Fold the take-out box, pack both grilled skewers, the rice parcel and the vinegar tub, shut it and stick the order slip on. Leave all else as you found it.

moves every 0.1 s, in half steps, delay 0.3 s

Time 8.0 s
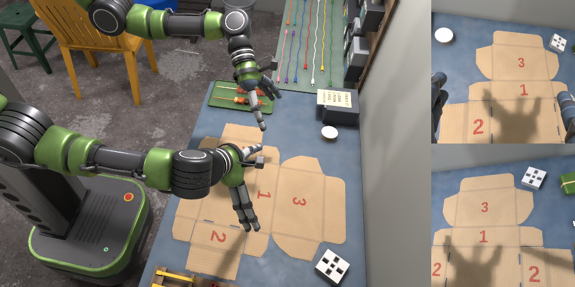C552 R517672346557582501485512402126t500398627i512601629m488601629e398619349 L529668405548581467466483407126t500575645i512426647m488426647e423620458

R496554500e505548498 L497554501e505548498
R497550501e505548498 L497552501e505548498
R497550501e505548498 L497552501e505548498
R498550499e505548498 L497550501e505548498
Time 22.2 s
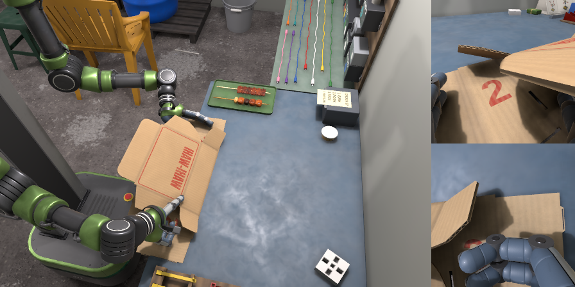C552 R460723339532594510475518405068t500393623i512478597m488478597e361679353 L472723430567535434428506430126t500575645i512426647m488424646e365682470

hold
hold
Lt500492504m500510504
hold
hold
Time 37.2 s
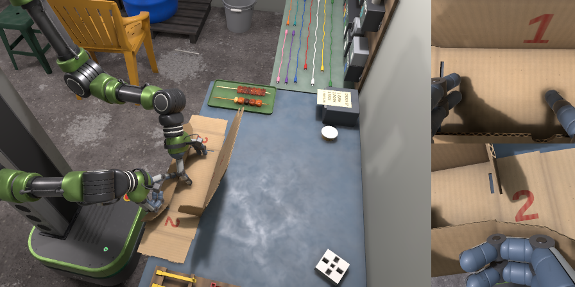C552 R451722361544589488469503405066t500396626i512479598m488478597e337682363 L474722397537593492468504405100t500560646i512442647m488442647e385679459

R420516523518506488500 Lm500504501
R437522518516504489500 Lt500496501
R463518510
hold
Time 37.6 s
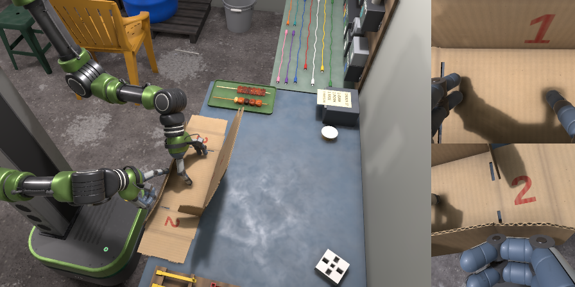C552 R444719363544590496467512406064t500397627i512479598m488478597e329681364 L474722397536593492467504406101t500561645i512442647m488444647e385679459

Lm500503501
hold
hold
Lt500496501m500503501
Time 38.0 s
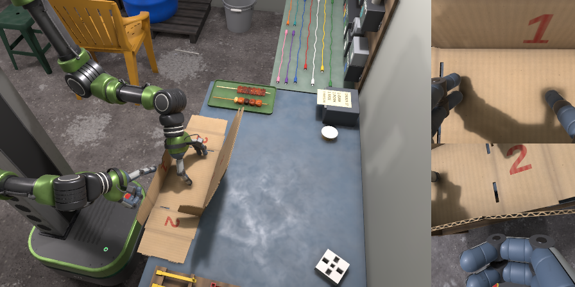C552 R435721366548588501466520408064t500398627i512479598m488478597e318679367 L474722397536593492467504406100t500560645i512442647m488443647e385679459

R501502494 Lm500502501
R493500466497496503500
R485496430491490505500
R476492393486484507500
R469490368483482508500
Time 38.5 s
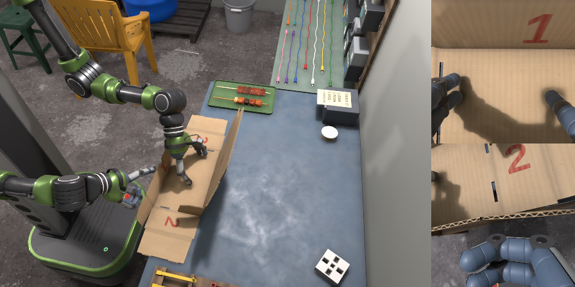C552 R435721365548588501466520408064t500398627i512479598m488478597e318679367 L474722397536593492467504406100t500559645i512442647m488443647e385679459

R464492359485484509500 Lm500502501
R469494363487488510500
R499496384490492507500
R541494409495496506500
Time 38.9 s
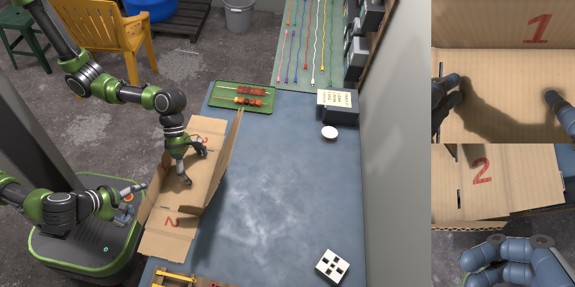C552 R430720344545589498475511404064t500398627i512479598m488478597e326680371 L474722397536593492467504406099t500559645i512442647m488443647e385679459

R580500448499498506500
R601508486503498508500
R603522524508496506500 Lt500497502m500501501
R593534552516494503500
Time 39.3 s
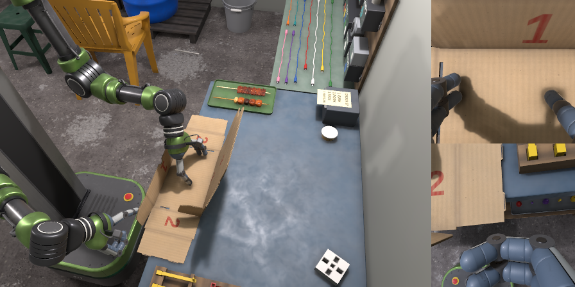C552 R432719329543590497478507403064t500398627i512479598m488478597e335682367 L474722397536593492467504406099t500559645i512442647m488443647e385679459

R569544577518494499500
R542546591519494497500
R507536593
R481524581 Lm500501500
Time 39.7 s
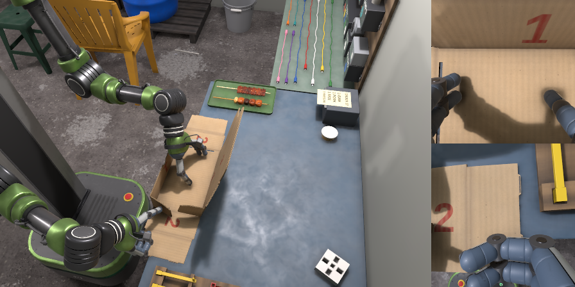C552 R448723332540592504481512403064t500398627i512479598m488478597e348682358 L474722397536593491467504406099t500559646i512442647m488442647e385679459

R476512555
R487504525
R506490483500500500500 Lt500497501
R516476450497502501500
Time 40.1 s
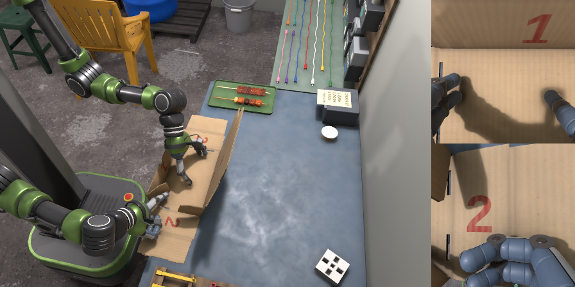C552 R448728348541591511483519403064t500398627i512479598m488478597e344682361 L474722397536593491467504406099t500559646i512442647m488443647e385679459

R515454423493502501500
R505438415490504502500
R490430423488504503500 Lm500500501
R481436439488504503500
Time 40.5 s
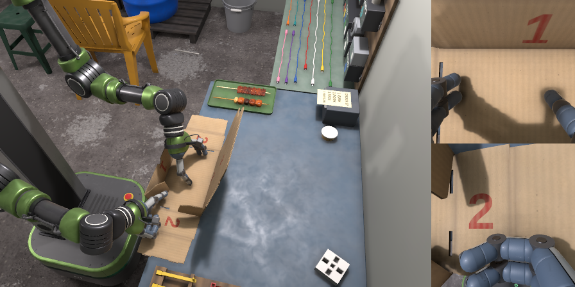C552 R449726344541591510482518403064t500398627i512479598m488478597e345682360 L474722397536593491467504406099t500559646i512442647m488443647e385679459

R484456462
R491478481
Lt500498500
hold
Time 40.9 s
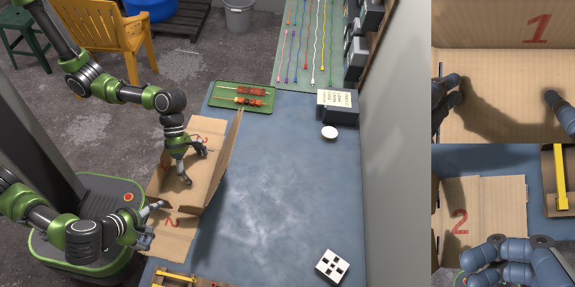C552 R448715332540592503480512403064t500398627i512479598m488478597e349681357 L474722397536593491467504406099t500559646i512442647m488442647e385679459

R502502501500502500500
Lt500498501
hold
hold
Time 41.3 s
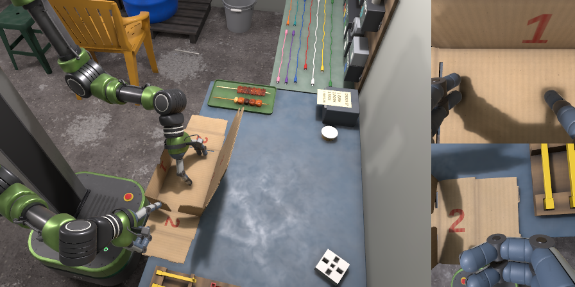C552 R447713330540592502480511403064t500398627i512479598m488478597e350681357 L474722397536593492467505406099t500559645i512442647m488442647e385679459

Lm500499500
Lt500498502
R502500501
hold
Lm500499500
R502500501
